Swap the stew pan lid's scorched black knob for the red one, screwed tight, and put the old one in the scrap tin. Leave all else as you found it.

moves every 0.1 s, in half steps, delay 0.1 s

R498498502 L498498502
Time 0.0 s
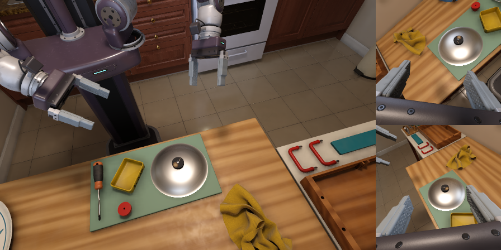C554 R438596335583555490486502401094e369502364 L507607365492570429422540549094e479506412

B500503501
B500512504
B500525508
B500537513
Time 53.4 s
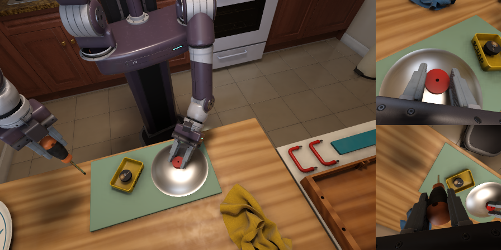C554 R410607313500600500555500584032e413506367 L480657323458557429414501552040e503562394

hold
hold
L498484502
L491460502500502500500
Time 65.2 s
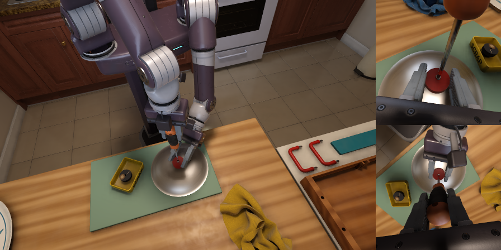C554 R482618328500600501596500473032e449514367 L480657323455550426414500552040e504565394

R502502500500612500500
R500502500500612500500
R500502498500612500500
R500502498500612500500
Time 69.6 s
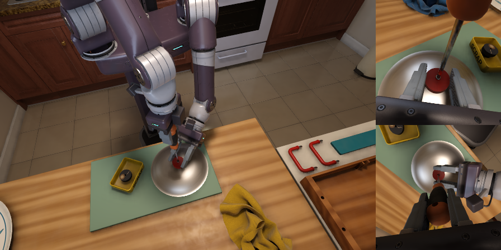C554 R481618327500600500544500590032e448514367 L480657323455550426414500552040e504565394

R502500502500616500500
R502500502500616500500
R502500502500614500500
R502500500500614500500
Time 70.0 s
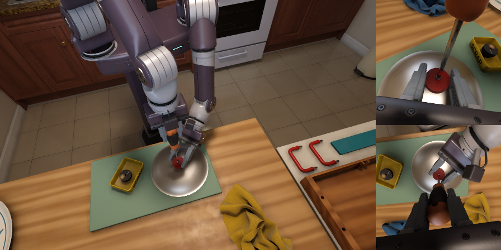C554 R481618328500600500597500523032e448514367 L480657323455550426414500552040e504565394

R502500500500616500500
R502500500500616500500
R502500498500614500500
R500500498500616500500
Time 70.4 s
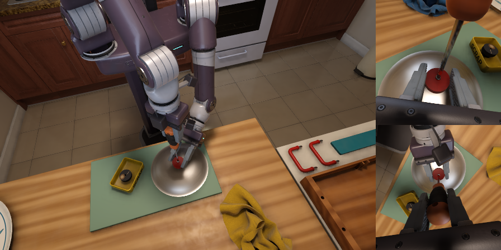C554 R482618328501600500581499441032e449515367 L480657323455550426414500552040e504565394

R500500498500616500500
R500500498500616500500
R498500498500616500500
R498500498502616500500
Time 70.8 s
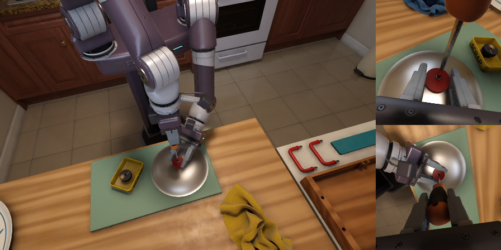C554 R483618327501600500507500400032e449515367 L480657323455550426414500552040e504565394

R498500498502598500500
R500492502500518502500
R501486504498432502500
R501486506500392502500
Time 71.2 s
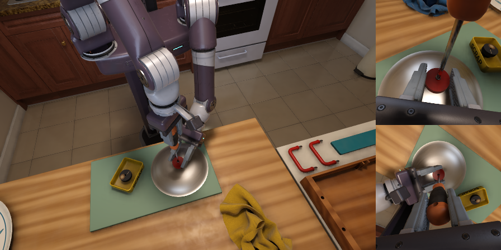C554 R482618326500600500452500412032e449515367 L480657323455550426414500552040e504565394

R499492506500386500500
R499496504500386500500
R497498503500384500500
R497498505500384500500
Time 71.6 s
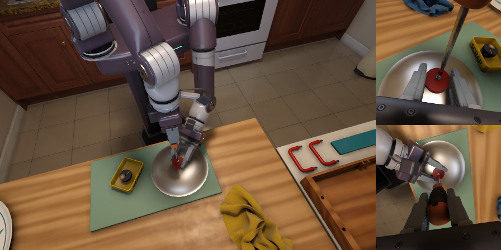C554 R482617327500600500533500405032e448514368 L480657323455550426414500552040e504565394

R497498505500386500500
R497498503500386500500
R495498503500384500500
R494500501500384500500
